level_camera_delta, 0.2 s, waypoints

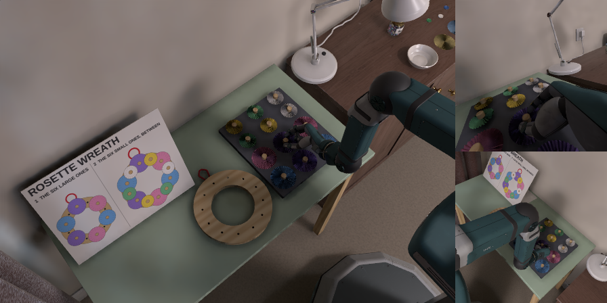R 191 1296 766, -80 59 11, 14 0 99, 12, tips 15 28 124, 15 67 125, 6 43 74. Base. Camera 2132, 0 87 49, 100 1 0

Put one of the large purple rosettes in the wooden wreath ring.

R500500500500500500495t500505501i500496500m500500500 B500500500
